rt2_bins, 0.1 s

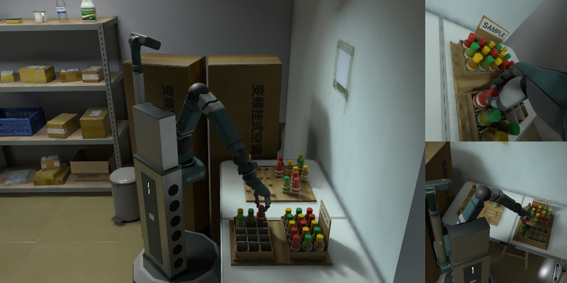R 91 -536 118, 1 -1 -100, 2 -100 1, 19, tips 15 28 124, 21 62 126, 4 61 125. Base. Camera -965 -1462 1063, 59 70 -41, 76 -65 -2

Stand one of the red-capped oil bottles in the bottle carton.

0 128 128 124 128 128 128 243 128 128 128 128 128 128 128 128 128 128 128 128
